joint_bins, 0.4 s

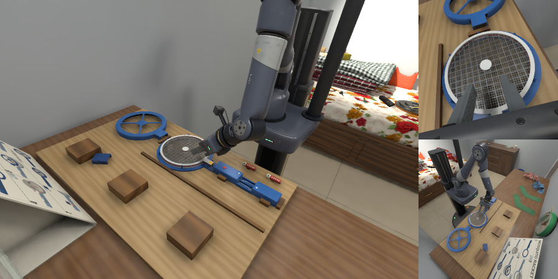R joints -17 48 111 -60 56 -24, 396 -62 69, 4 -74 -67, -100 -5 -1, 40. Torso joints 502. Camera 854 337 528, -65 -51 -57, -65 76 6

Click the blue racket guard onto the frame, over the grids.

178 121 136 84 113 120 129 128
